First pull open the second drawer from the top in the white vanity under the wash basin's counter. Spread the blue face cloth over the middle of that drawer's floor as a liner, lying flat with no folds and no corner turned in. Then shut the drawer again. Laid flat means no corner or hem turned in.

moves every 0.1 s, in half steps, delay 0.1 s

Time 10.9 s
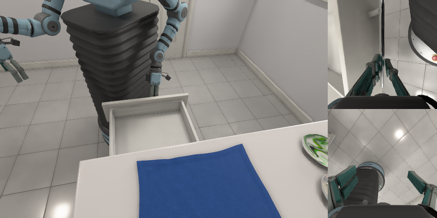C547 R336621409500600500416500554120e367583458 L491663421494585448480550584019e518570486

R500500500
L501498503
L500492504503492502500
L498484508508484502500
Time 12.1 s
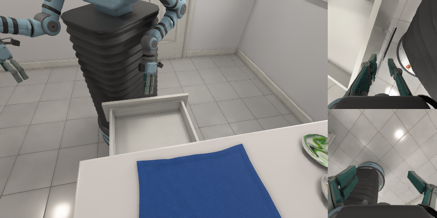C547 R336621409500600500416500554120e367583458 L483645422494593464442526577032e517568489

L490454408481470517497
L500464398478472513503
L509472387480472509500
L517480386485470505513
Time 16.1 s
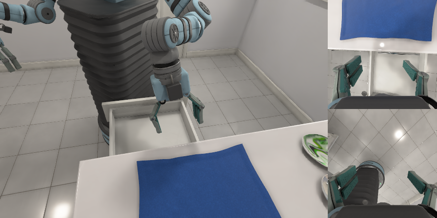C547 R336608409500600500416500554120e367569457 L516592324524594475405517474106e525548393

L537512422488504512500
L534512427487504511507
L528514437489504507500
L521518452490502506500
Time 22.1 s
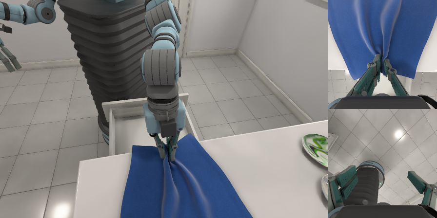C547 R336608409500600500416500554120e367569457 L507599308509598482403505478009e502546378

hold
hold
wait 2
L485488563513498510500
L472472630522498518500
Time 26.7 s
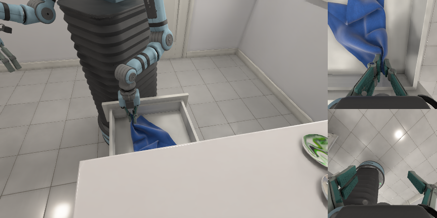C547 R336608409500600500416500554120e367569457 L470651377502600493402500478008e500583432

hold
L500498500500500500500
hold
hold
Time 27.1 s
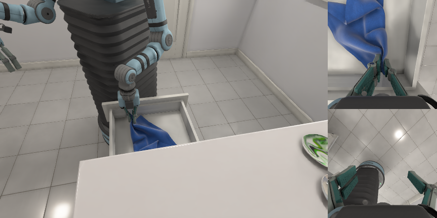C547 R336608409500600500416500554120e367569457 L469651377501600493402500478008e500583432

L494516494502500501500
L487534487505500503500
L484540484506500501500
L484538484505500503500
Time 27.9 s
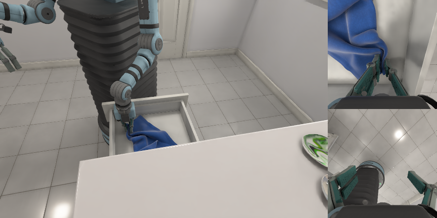C547 R336608409500600500416500554120e367569457 L464664372500600500402501478015e489583422

L500500500
L502500501499500502500
hold
hold
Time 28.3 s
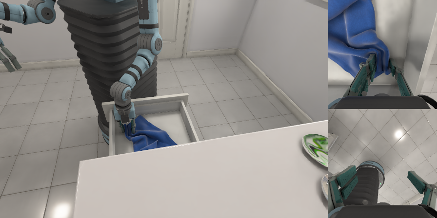C547 R336608409500600500416500554120e367569457 L464664372500600500402500478035e489583422

L500492500
L500482500500500500505
L500468500
L501454498500500500506
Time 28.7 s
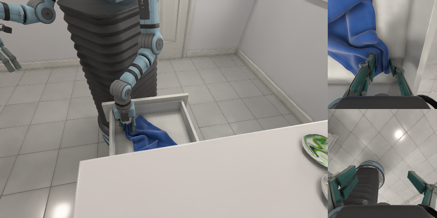C547 R336608409500600500416500554120e367569457 L464661372500600500402500478040e490583422

L505442499
L510432499501500498514
L519428500
L533428496500500500527
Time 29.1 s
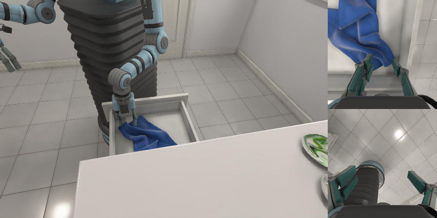C547 R336608409500600500416500554120e367569457 L466648372500600499402500478056e495583424

L547424495
L555424493500500500534
L561422495
L561426495501500498529
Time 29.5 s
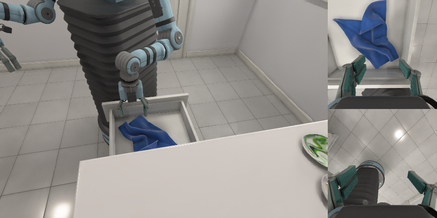C547 R336608409500600500416500554120e367569457 L475632371500600497403499478093e509578421

L555432493501500498500
L548440494501500498514
L535456495
L524470498500500500500
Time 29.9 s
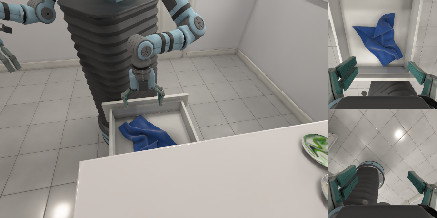C547 R336608409500600500416500554120e367569457 L486618370501600496403500478120e528563415

L512486500
hold
hold
hold
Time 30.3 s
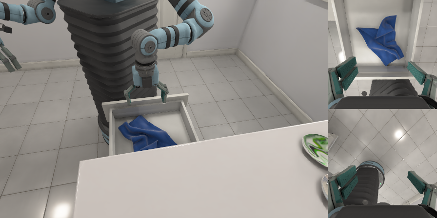C547 R336608409500600500416500554120e367569457 L488616370500600496403499478120e533557412

R500508500e500508500 L500508500e498510499
R500522500e500522500 L500522500e498524499
R500538500e500538500 L500536500e498538499
R500550500e501546503 L500548500e496550502
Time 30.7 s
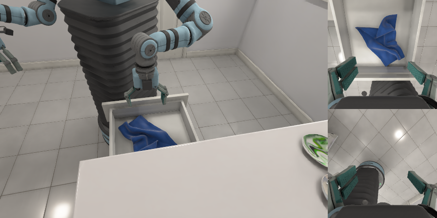C547 R336611409500600500416500554120e367571457 L488619370500600496403500478120e533559412

R500556500e502548504 L500556500e494554506
R500546500e501544503 L500546500e496548502
R500542500e500542500 L500542500e498544499
R500540500e500542500 L500540500e500542500
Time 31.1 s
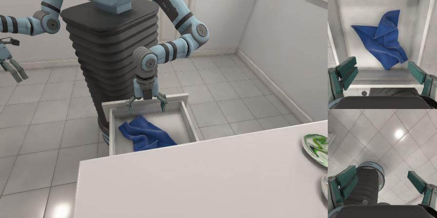C547 R336622409500600500416500554120e367581458 L488630370501600496403500478120e532569413

R500540500e500542500 L500540500e500542500
R500538500e500542500 L500538500e501540498
R499538502e500542500 L500536500e502540497
R500530500e498540499 L500528500e506532494
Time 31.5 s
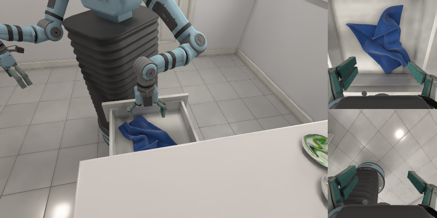C547 R336630409500600500416500554120e367589458 L488638370500600496403500478120e532578413

R500514500e499524497 L500514500e504518493
hold
hold
hold
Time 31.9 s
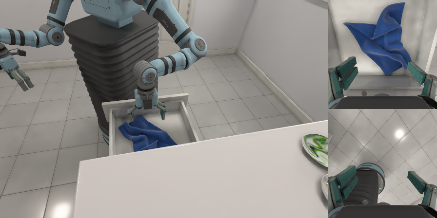C547 R336633409500600500416500554120e367595457 L488641370501600496403500478120e533582412

hold
L507504497499500497494
L516508493495498492478
L527512486490492489500
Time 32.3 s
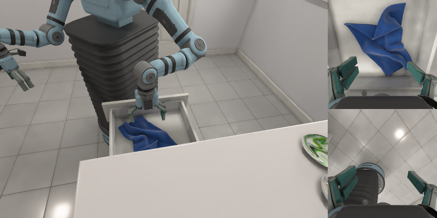C547 R336633409500600500416500554120e367595457 L489642369502600496403501477112e533582412

L538514479488490486471
L550518471485488479500
L556522468481486477463
L559524468479484476500
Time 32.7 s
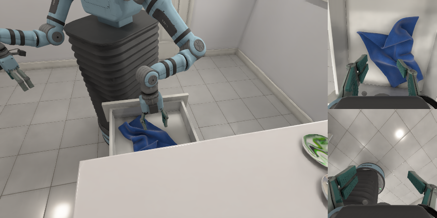C547 R336633409500600500416500554120e367595457 L498645364514598487405510470071e532584414

L561524469479484473466
L561522469479484473500
L559522468479484473471
L552524471481486477500
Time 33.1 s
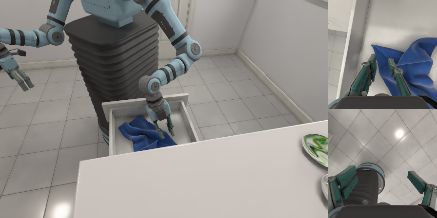C547 R336633409500600500416500554120e367595457 L511650357533591477412521457028e529588417

L541526478483490481489
L527528486488494486500
L517532491492496490500
L507534497
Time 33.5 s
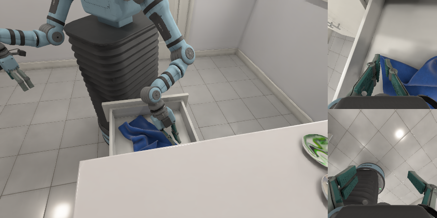C547 R336633409500600500416500554120e367595457 L519656353545584471418526449012e524594419

L502536501
L499532502
L499526502
L497520501
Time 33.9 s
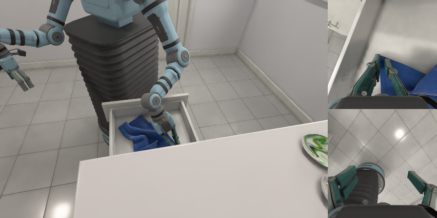C547 R336633409500600500416500554120e367595457 L519664352547584471419527448012e519598420

L500512500
hold
L500506500
L500506500
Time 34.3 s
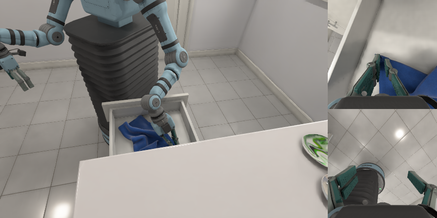C547 R336633409500600500416500554120e367595457 L519665352547583470419527448011e518599421

hold
L502504501
L502494501
L502482501
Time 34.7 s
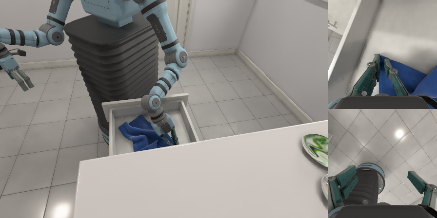C547 R336633409500600500416500554120e367595457 L519665352546583470419527448011e518599421

L500462500
L498444499500502500500
L488438493499506502500
L476446486498510503503
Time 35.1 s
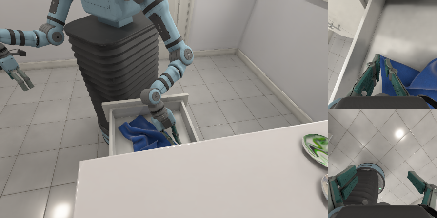C547 R336633409500600500416500554120e367595457 L519656352546584469418526449012e522595420

L462458475496518507503
L449474468494524510496
L436488462493530512500
L430496458492534514495
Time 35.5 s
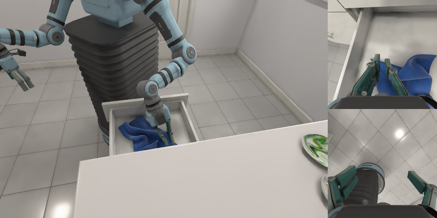C547 R336633409500600500416500554120e367595457 L510648347536585460410519460007e525593418

L426498456492536514500
L426498456492536514495
L427498459491534515500
L430500461491532515500
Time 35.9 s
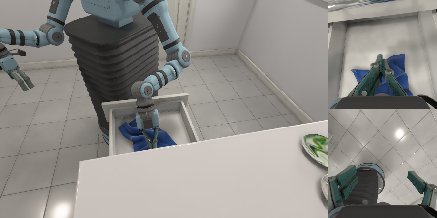C547 R336633409500600500416500554120e367595457 L495648337517585449402510483000e520596416

L440508464490530513500
L456516472492524509500
L473526479496516507500
L484536484
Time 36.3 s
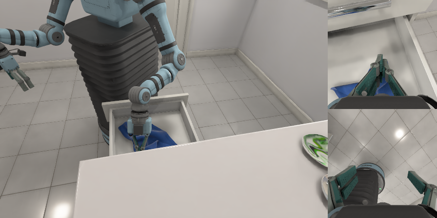C547 R336633409500600500416500554120e367595457 L483651330500582443400502502000e514598415

L494544487498504503500
L499548490
L502544492
L503536495
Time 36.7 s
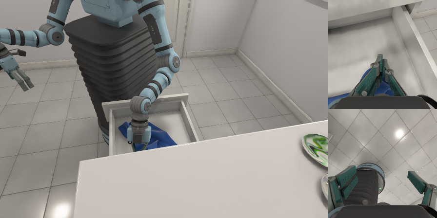C547 R336633409500600500416500554120e367595457 L482660327497582443400500504000e509601414

L502524497
L501516498
L500508500
hold
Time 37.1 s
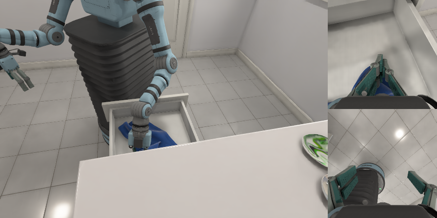C547 R336633409500600500416500554120e367595457 L482665327497582443400500504000e506602413

hold
hold
L494506490498500499500
L488506477496502500500
L482506464490504501500
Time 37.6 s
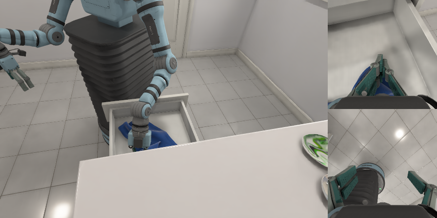C547 R336633409500600500416500554120e367595457 L482665326498581442400500504000e505602413

L477506453487506502500
L473506447486506501500
L474506445485506502500
L474506445485506502500
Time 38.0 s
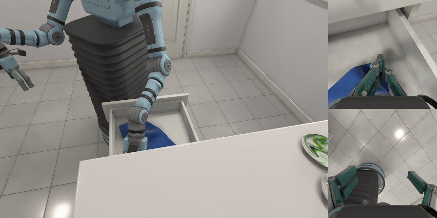C547 R336633410500600500416500554120e367595457 L478665317495576436400500508000e498601408

L474508450487506502500
L479508457490504501500
L483508469492502502500
L490508485
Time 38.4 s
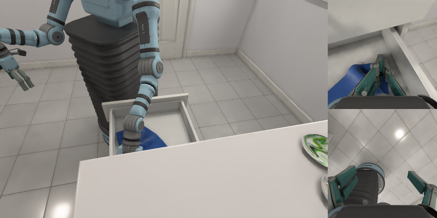C547 R336633410500600500416500554120e367595457 L473664306491570429401500512000e490599400

hold
L501508498
hold
hold
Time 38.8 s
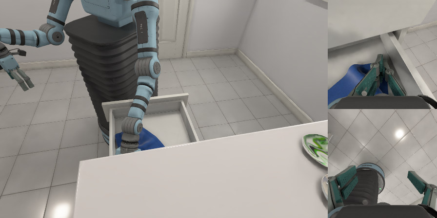C547 R336633410500600500416500554120e367595457 L471664304491568427401500513000e488598398

L501500503
L501490505
L501474510
L500458519500500500514
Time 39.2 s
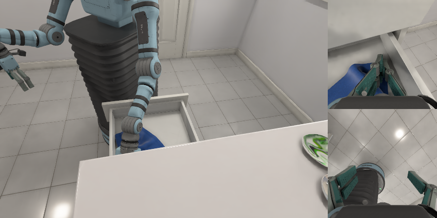C547 R336633409500600500416500554120e367595457 L471664305491569428401500513000e489599400

L504448533500500500507
L509444543500500500509
L521450550502498501500
L531462553503494502510
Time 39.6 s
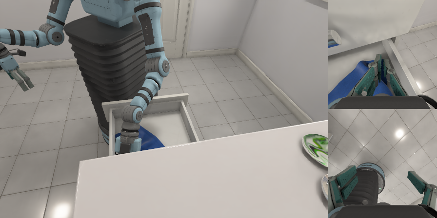C547 R336633409500600500416500554120e367595457 L472653312491569428401500512009e499601408

L543476553508488502500
L554488551515480502508
L566496546520474502500
L573502546521472503509
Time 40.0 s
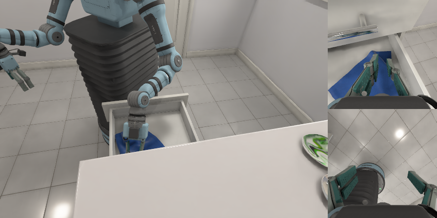C547 R336633409500600500416500554120e367595457 L481647323497573432400499504026e512599414

L576504545523470504500
L576504545524468503509
L576504545524468503500
L574504544522470502506
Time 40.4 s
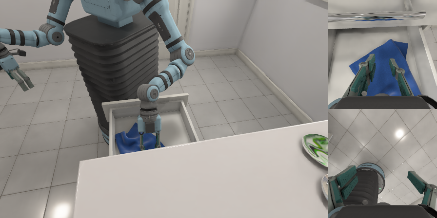C547 R336633409500600500416500554120e367595457 L496647332507582444402497482042e524592415

L567504540522474502500
L558502535520476502500
L543502526513482501500
L527500516510488499500
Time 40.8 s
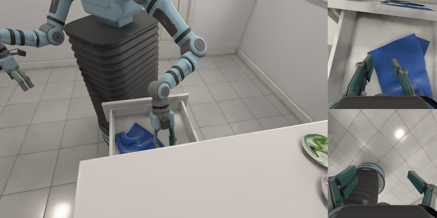C547 R336633409500600500416500554120e367595457 L510648341515590458407498463048e534582413

L514500508
L505500503503498499505
hold
hold
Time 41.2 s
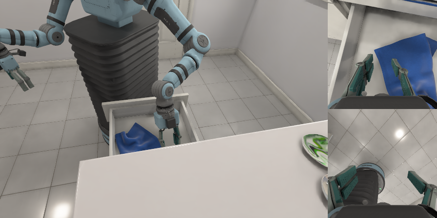C547 R336633409500600500416500554120e367595457 L513648343517591463409500458049e535579412

L500498500500500500497
hold
hold
hold
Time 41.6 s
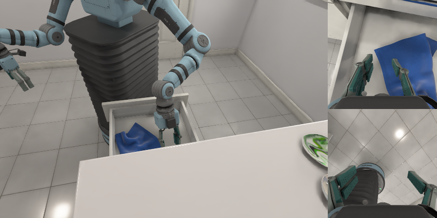C547 R336633409500600500416500554120e367595457 L513648343517591463409500458050e536579412

L501506494498500499492
L505512484497500498472
L510520471492500498500
L515528463490500497477
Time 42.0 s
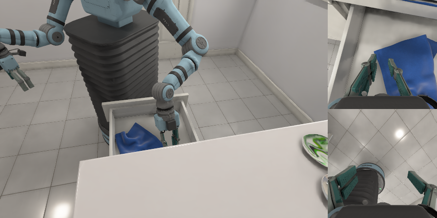C547 R336633409500600500416500554120e367595457 L514650341518591462409500458023e534581412

L515536460490500494500
L513538463490498494486
L510538476490498497500
L506536485
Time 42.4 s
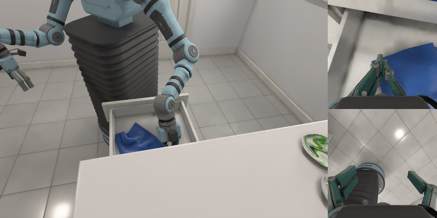C547 R336633409500600500416500554120e367595457 L517658332520588457409500458000e526589411

L501530494
L501526498
L500520500
L500512500
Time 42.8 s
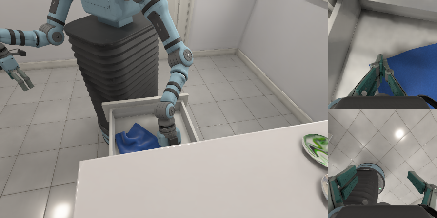C547 R336633409500600500416500554120e367595457 L518665331521587455409500458000e521593411

L501506503
hold
hold
hold
L510504494497500498500
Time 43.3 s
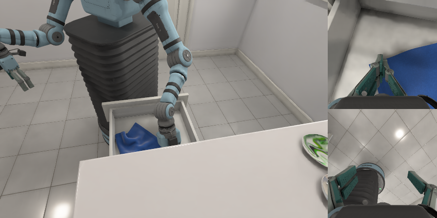C547 R336633409500600500416500554120e367595457 L517665331521587455409500458000e520593411

L522504487493498496500
L536504479488494493500
L544504473484492492500
L549504469482492491500
